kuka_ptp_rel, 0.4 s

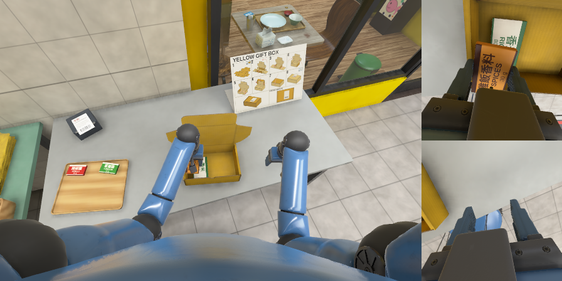R joints 9 0 107 1 -99 -9, 457 -271 907, 14 0 -99, 0 -100 0, 60. L joints -20 8 94 0 -102 19, 461 81 889, 0 1 -100, -1 -100 -1, 57. Torso joints 773. Base. Camera 98 0 1683, 51 0 -86, 1 -100 0

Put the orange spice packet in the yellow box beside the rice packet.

L: PTP_REL {A1 -9.88, A2 8.98, A3 -10.64, A4 0.15, A5 1.87, A6 13.57}
L: GRIP(54.2)
